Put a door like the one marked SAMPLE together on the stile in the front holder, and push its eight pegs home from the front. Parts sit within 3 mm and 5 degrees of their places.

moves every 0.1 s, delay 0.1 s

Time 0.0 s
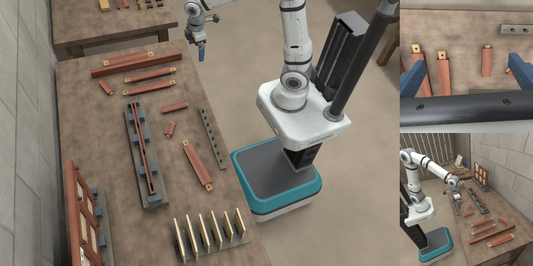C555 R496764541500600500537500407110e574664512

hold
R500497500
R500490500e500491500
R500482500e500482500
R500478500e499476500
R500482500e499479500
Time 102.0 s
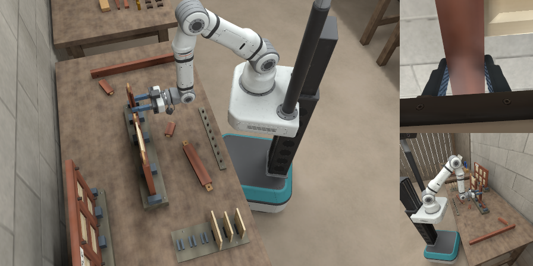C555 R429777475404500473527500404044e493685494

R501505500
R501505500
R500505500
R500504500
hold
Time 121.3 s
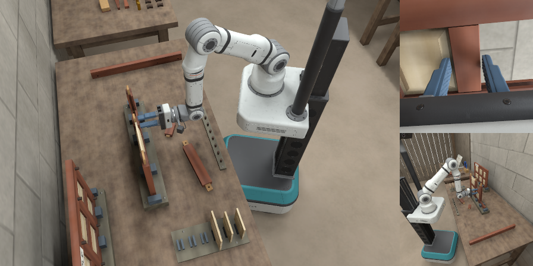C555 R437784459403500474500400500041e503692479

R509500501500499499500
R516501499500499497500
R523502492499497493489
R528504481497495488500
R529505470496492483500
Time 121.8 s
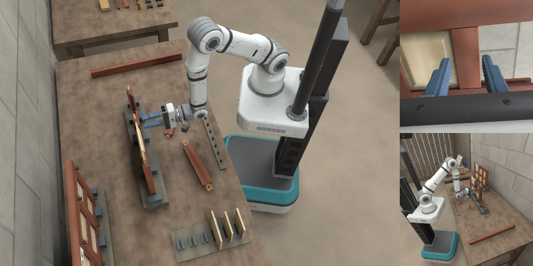C555 R444784457404506472494400501039e508688477

R529506461496491478500
R529507456497490476500
R529506454497491476500
R529507454498491476500
R529506454499492476500
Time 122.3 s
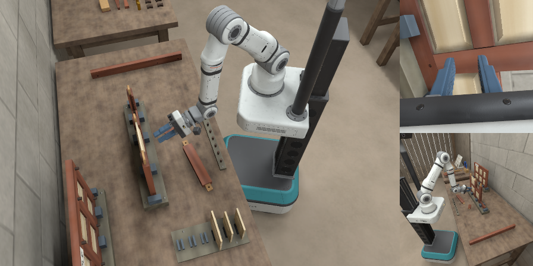C555 R459788436418537457457410504030e525675475

R530506455501492477500
R530506455502493478500
R530506456504494479500
R530506456505494479500
R531505456506495480500
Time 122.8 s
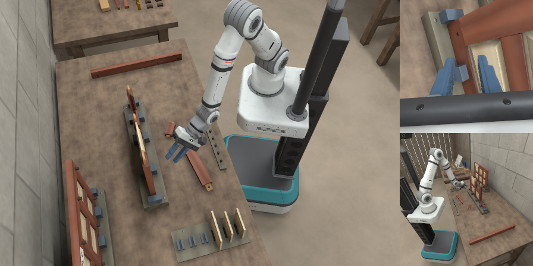C555 R474791414443566450426433495030e536669473

R531505457507495480500
R531505457509496481500
R529505458510496482500
R530505458511497484500
R529504460513498486500
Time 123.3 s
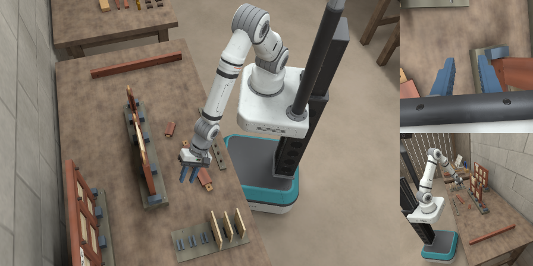C555 R489794392472586458409462482030e540673465

R528503461513499488500
R527503463513499489500
R527504463513499490500
R526504463514500491500
R525503464514500492500
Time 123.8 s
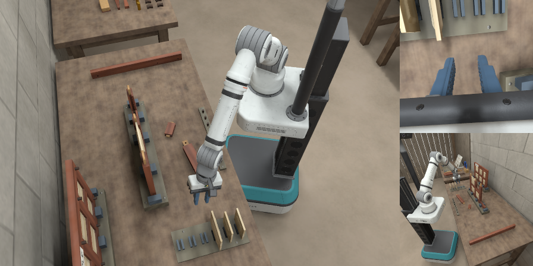C555 R503795373491597479405485474030e542684450

R524503466513500494500
R520503471511501495500
R516504478508501497500
R509504486505501498500
R504504493
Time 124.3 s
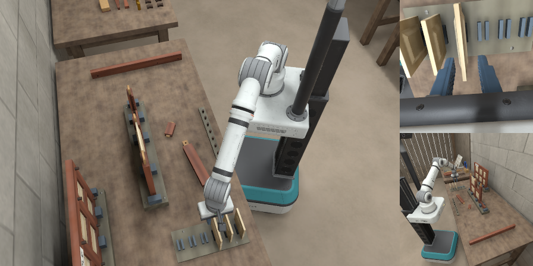C555 R513797358500600498404499473030e544700437

hold
hold
hold
R501506500
R501514500
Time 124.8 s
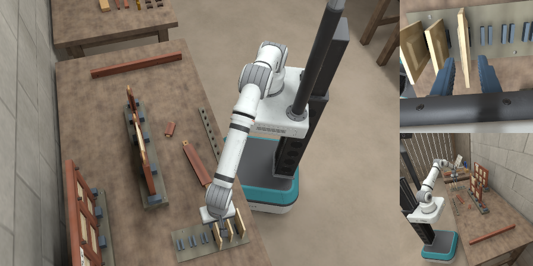C555 R513798357500600499403500474030e544701436

R501523500
R501528500500499500500
R501528501
R500524501
R500516500
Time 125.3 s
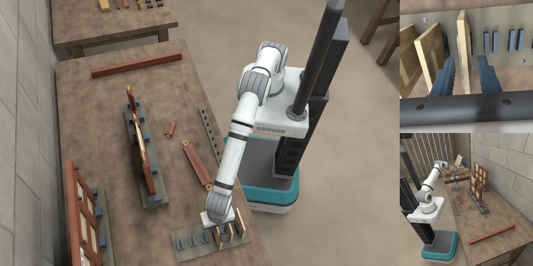C555 R514811357500600499404500473030e543707433

R500510500
hold
R500501500
hold
R500500500500500500478
hold
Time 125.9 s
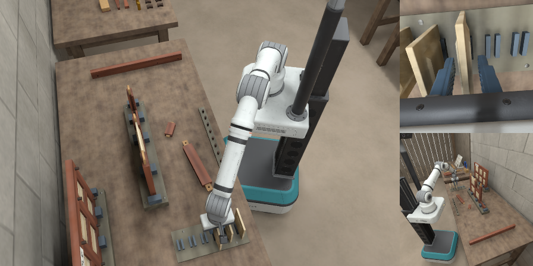C555 R514814357500600499404500473030e542708432

hold
hold
hold
hold
R500498500
R500494500
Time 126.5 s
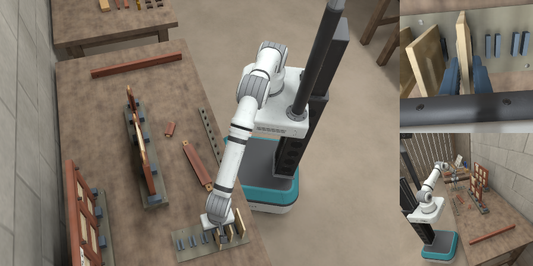C555 R514814357500600499404500473015e542708432

R500488500
R500483500
R500483500
R500486500
R500490500
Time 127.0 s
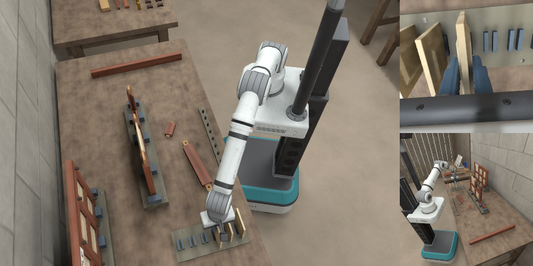C555 R514807357500600499404500473015e543705434

hold
hold
hold
hold
R496495507501500500500
R491490515502500499500
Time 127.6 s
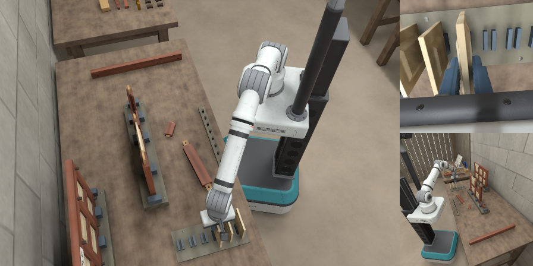C555 R514805358500600500404500473015e543704435

R482480527503499499500
R475472537503498498500
R470467545504498498500
R467464549504499497500
R466464550504499498500
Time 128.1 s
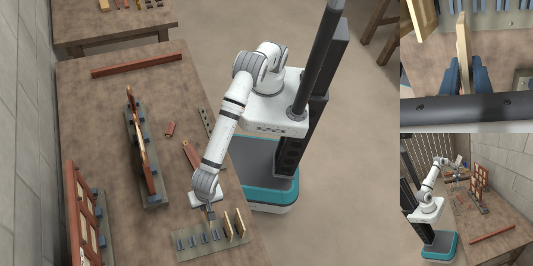C555 R501792376503600505404504471015e537691446

R466463551503499498500
R467463551502499498500
R466463550502500498500
R466463550501500498500
R466463549
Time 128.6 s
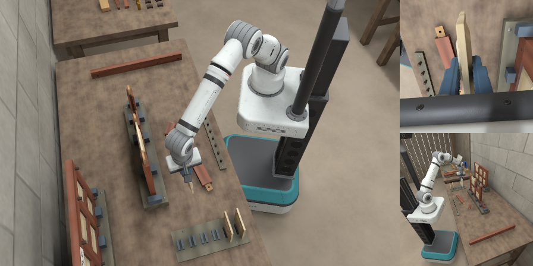C555 R484774401507599508405509470015e533677464

R466463550
R466464549500501500500
R466464549499501500500
R466464549498501501500
R466463549498501501500
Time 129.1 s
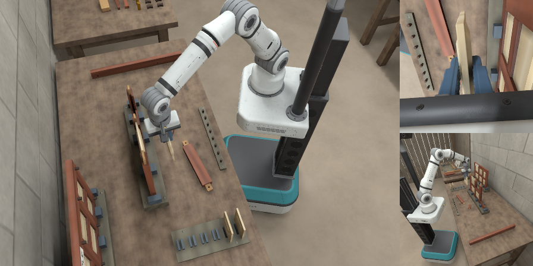C555 R467756426507600505405508471015e531669480

R466463549498502502500
R465464548498502502500
R465465548498501503500
R465466545498501504500
R466469541499501504500
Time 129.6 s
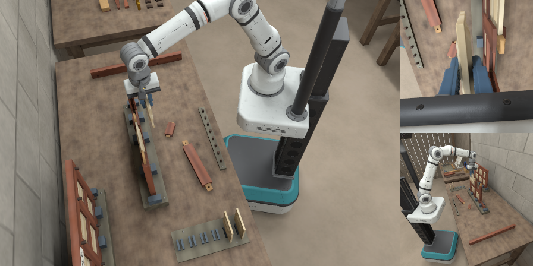C555 R450738451503600501404503473015e529665493

R467477529499501503500
R469487517
R476498505
R484504500
R493506498
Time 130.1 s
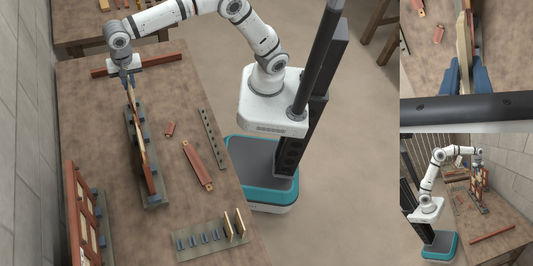C555 R436732459501600500403501474015e522669495

R498504499
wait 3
R500500500
hold
R500501499
R500503499
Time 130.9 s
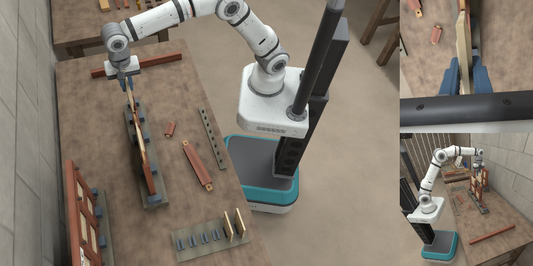C555 R436733459500600500403500474015e521669495

R500505499
R500505500
R501505500
R501505500
R500505500
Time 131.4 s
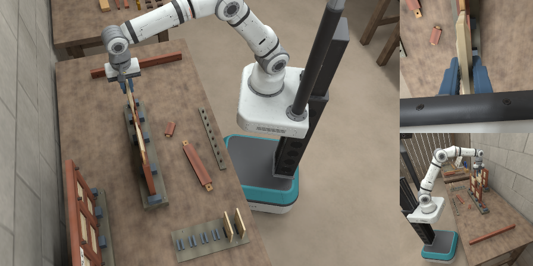C555 R436736458500600500403500474015e521669494

R500505500
R500506501
R501505500
R500505500
R500505500
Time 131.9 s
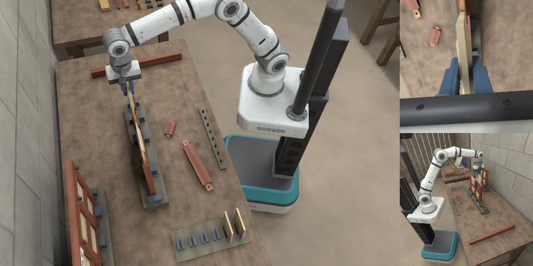C555 R436739458500600500403500474015e521670494

R500506500
R500505500
R500505500
R500505500
R501505500
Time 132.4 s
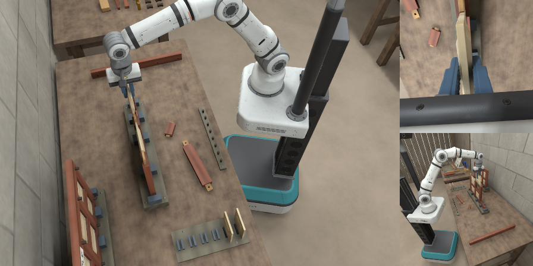C555 R436742458500600500403500474015e520670494

R501504500
hold
hold
hold
R500505500
R500511500
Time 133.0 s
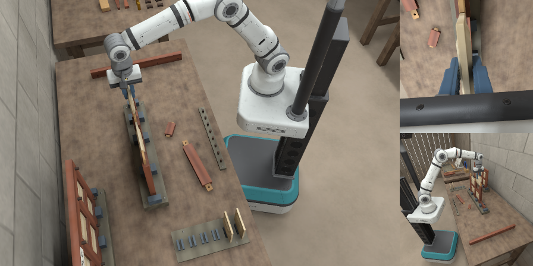C555 R436744458500600500403500474015e520670494

R500522500
R500529500
R500535500
R500534500499500501500
R500526500
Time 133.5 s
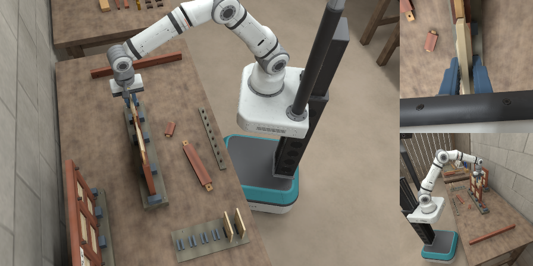C555 R436758458500600500403500474015e517672493

R501516501
R501507500
hold
R500500500
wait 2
R500500500
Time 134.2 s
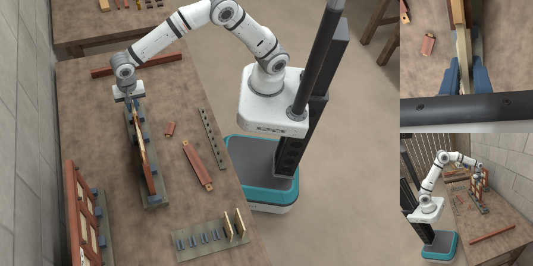C555 R436763458499600499403499474015e517673493

R500502500
R500504500
R500505500
R500505500
R501505500
R501505500
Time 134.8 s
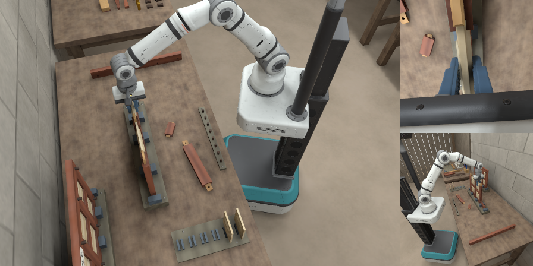C555 R436765458499600499403499474015e516673492

R500504500
R500503500
R500500500
hold
hold
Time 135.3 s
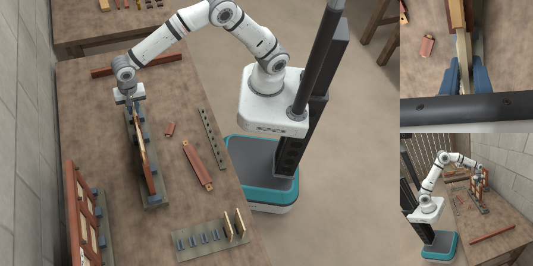C555 R436766458499600499403499474015e516674492

hold
hold
hold
R500500500500500500513
hold
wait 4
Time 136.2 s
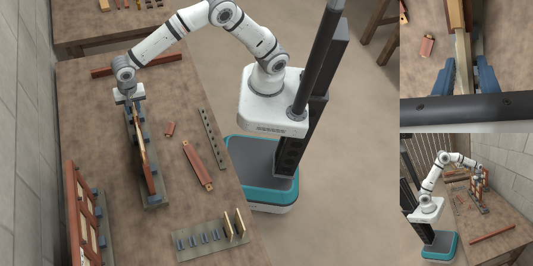C555 R436766458499600499403499474028e516674492

R500499500
R500493500
R500485500
R502473498500498500500
R505465495500495500503
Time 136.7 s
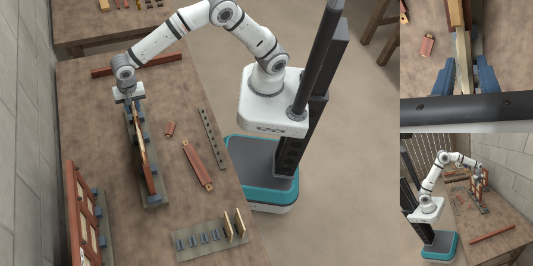C555 R436763458499600499403499474028e517672493

R512465487499489501500
R519472480497482502500
R525482473496476502500
R528489469496472503500
R529492467495470504500
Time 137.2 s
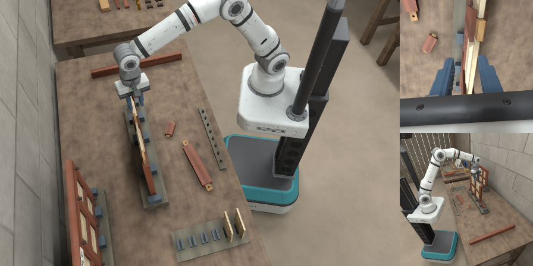C555 R444749449497600495415495448031e527666492

R530494467495469504500
R531498467496469504500
R530503467496469504500
R530510468497469503500
R530516469497469502500
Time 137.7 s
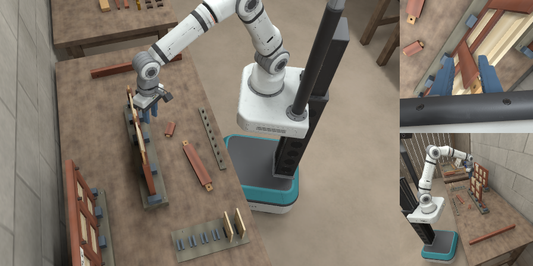C555 R459748432495599485455485412031e536663490

R530521469498469502500
R530523469498469502500
R530522469498469503500
R531523469497470503500
R530523469497470503500
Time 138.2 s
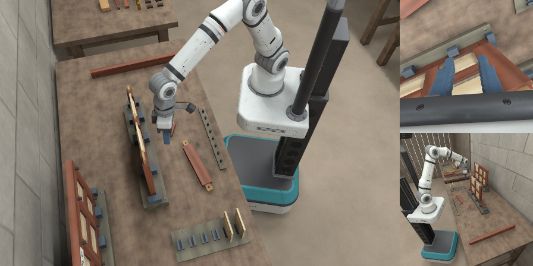C555 R474759417500598481508481402031e538664484

R530523469497469503500
R530523469497469504500
R531523469496469504500
R531523469496470505500
R530523468496470505500
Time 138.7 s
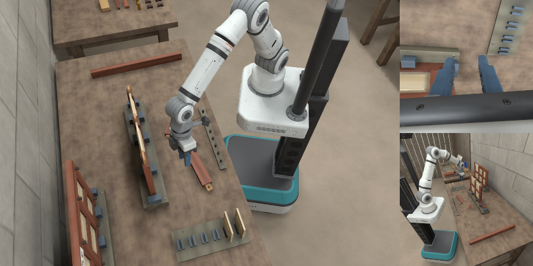C555 R489771401505597477558478421031e539668474

R531524468496470506500
R531523468495469506500
R531523469495470507500
R530523469495470507500
R530524468495470507500
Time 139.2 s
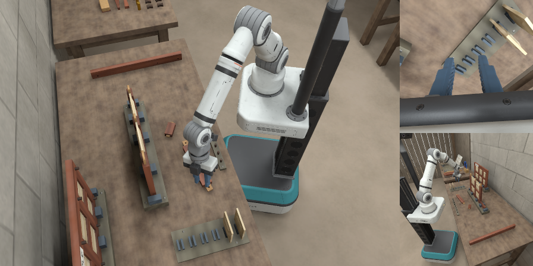C555 R505783385507596473591483463031e541673463

R530524468494470507500
R530523468494471508500
R530523469494472508500
R525521474495477507500
R519518481496483506500
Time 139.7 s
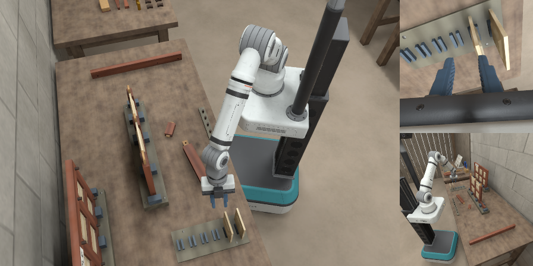C555 R520795369509594469599495514031e545681451

R511511489497490504500
R505506495498495502500
R501502498
hold
R500500500
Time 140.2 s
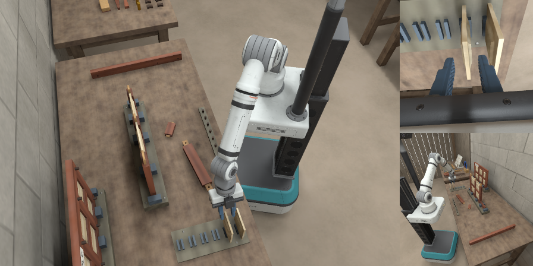C555 R524799364509594466596501527031e546683449

hold
hold
R500505498
R501512496
R502521493
R503525491
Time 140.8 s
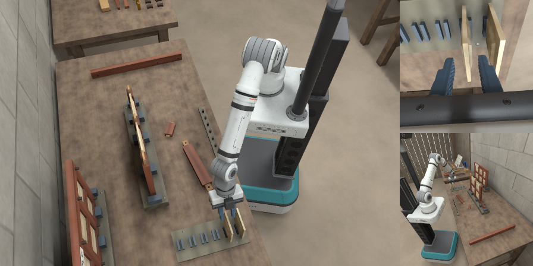C555 R524802363509594466596501526031e545686446

R503526491
R503522492500500500500
R502515495
R501509497
hold
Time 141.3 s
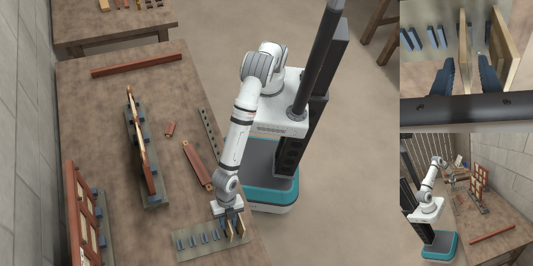C555 R525813359509594467596500527031e544693441

R500502500
hold
R500500500500500500477
hold
hold
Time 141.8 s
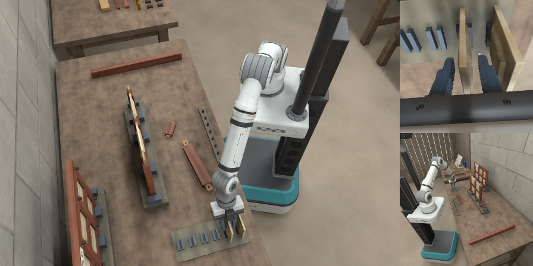C555 R525814359509594467596500527026e544694441

hold
hold
hold
R500498501
R500494500
R500488500
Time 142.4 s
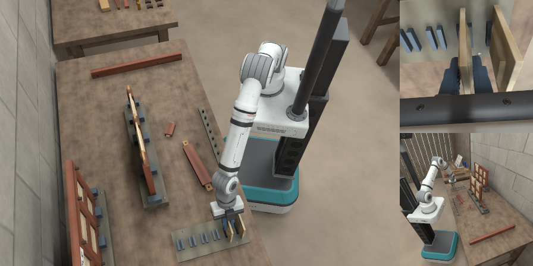C555 R525813359509594467596500527015e545693441

R500483500
R500483500
R500486500
R500491500
hold
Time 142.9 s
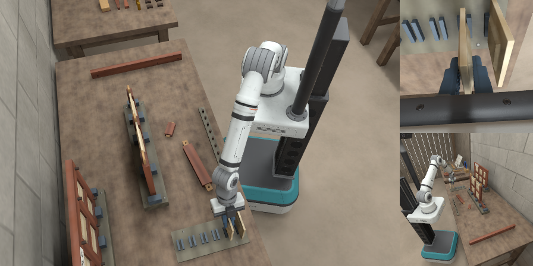C555 R525806359509594467596501527015e546689444

hold
hold
R498499508501499499500
R495498519503498499500
R491496536504498499500
R488495549506497498500
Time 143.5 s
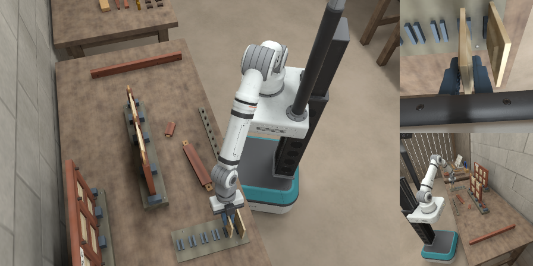C555 R524805364510595469596499528015e544686447

R485493560507497497500
R483493566508497497500
R483493569507497496500
R484493569507498496500
R484493568506499495500
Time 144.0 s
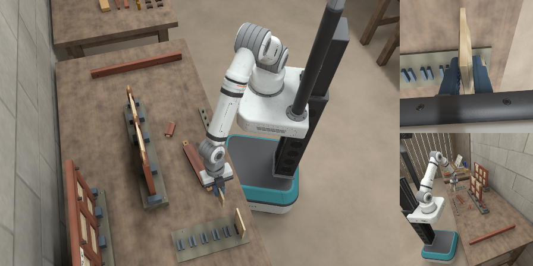C555 R516802395516596480594491532015e539676462

R484493568506500495500
R484493568505501495500
R483493568504502495500
R483493567503503495500
R483493566502504494500
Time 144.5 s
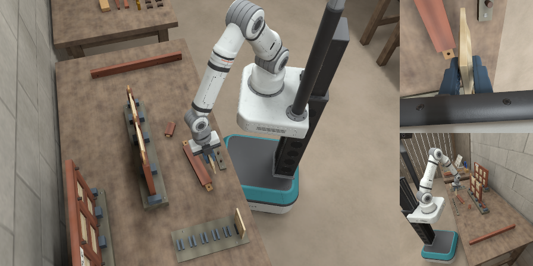C555 R508799429524596486594480529015e533668479

R484493566501506494500
R483493566500507495500
R481492565499507496500
R478492562499508497500
R469493555498507499500
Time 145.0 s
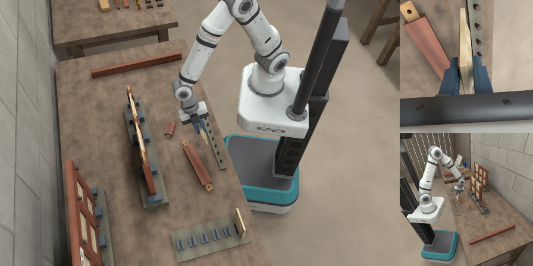C555 R499795462531593482594473520015e529664497

R459494547496505501500
R447495537495503503500
R439496530495501505500
R434496525496499507500
R433496524496498509500
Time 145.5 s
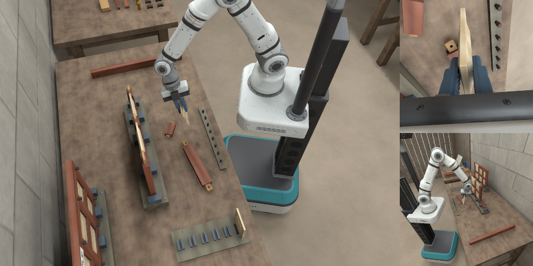C555 R476792482526593473596478516015e519668509

R433496524496496510500
R434496524496495510500
R436496521496495510500
R439498517497496509500
R448501509498497507500
